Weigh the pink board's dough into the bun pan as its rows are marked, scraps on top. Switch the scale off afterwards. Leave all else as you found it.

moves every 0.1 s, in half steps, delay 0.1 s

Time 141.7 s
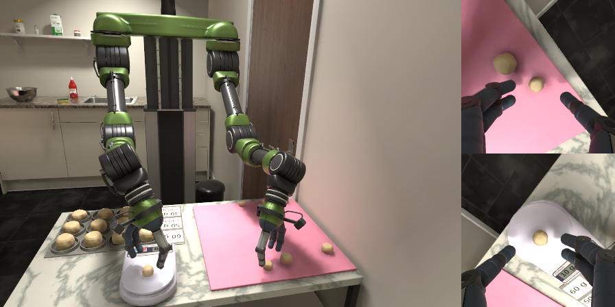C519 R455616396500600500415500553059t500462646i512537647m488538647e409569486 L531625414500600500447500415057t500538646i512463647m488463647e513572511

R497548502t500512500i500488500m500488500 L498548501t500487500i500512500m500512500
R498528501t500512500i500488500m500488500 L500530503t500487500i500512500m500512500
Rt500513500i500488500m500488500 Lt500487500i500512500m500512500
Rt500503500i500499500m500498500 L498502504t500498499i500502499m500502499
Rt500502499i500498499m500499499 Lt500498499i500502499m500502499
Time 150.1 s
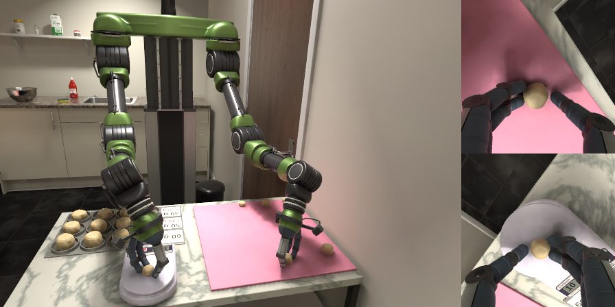C519 R455624395500600500416500554023t500480646i512520647m488520647e409570486 L546633421500600500447500415031t500524646i512476647m488476647e519574515

Rt500504500i500496500m500496500 Lt500498500i500502500m500501500
Rt500503499i500498499m500498499 Lt500498499i500502499m500502499
Ri500498500m500498500
Ri500499500m500499500
Rt500501500 Li500502500m500502500
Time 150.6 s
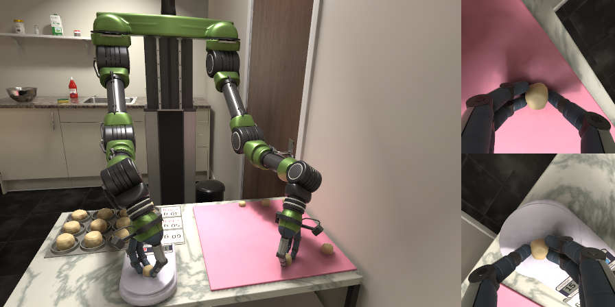C519 R455624395500600500416500554018t500482645i512518646m488518647e409570486 L545633421500600500447500415025t500521646i512479646m488479646e519574515

hold
R498496504
hold
hold
hold
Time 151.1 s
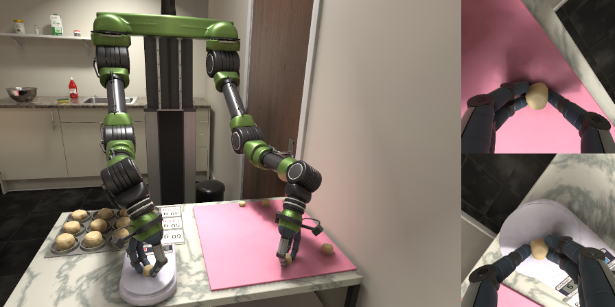C519 R455624396500600500416500554018t500482646i512517647m488518647e409570487 L545633421500600500447500415024t500521645i512479647m488479647e519574515

R496482505 L500476503
R494470512 L494454502
R482462530 L469430495
R470468551 L438424485
R458476569 L407434475500498500500
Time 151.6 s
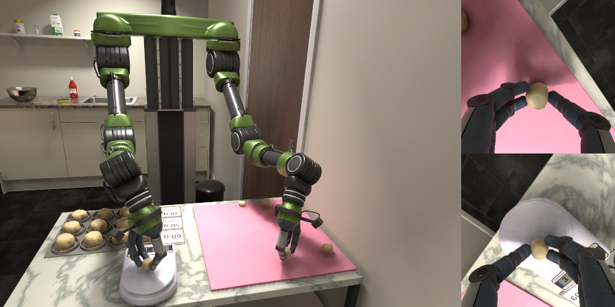C519 R454620398500600500416500554018t500482646i512517647m488518647e408572488 L543626420500600500447500415024t500521645i512479647m488479647e519574515

R450486579 L386452470
R444492588 L375472465500496500500
R443496593 L372486463501496502500
R441498597 L372494463500496500500
R441500597 L371496466500496500500
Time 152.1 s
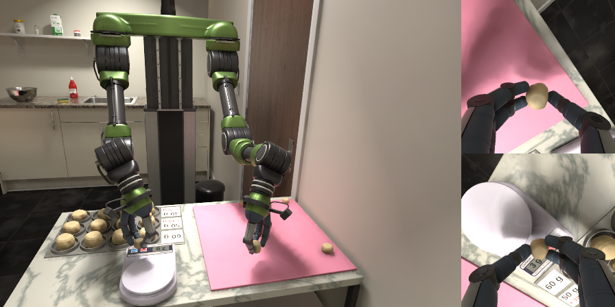C519 R443617415500600499416501554018t500482646i512517647m488518647e402585502 L519618413500600500448500414024t500521645i512479647m488479647e509575512

R441500597 L371496466498496501500
R441500597 L371496466498496501500
R442498599 L373498465498496501500
R442498599 L372500463500494500500
R441498597 L372498463
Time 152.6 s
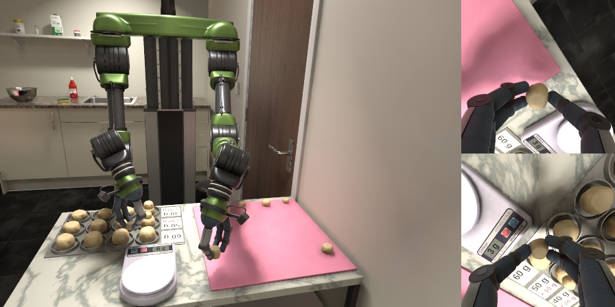C519 R431617436500600499416501554018t500482646i512517647m488518647e394595520 L492618406500600500451500413024t500521645i512479647m488479647e497572508

R441500597 L371498466500496500500
R443504596 L371498466498496501500
R446512594 L374500466
R458526573 L385506468
R471542550 L401514474
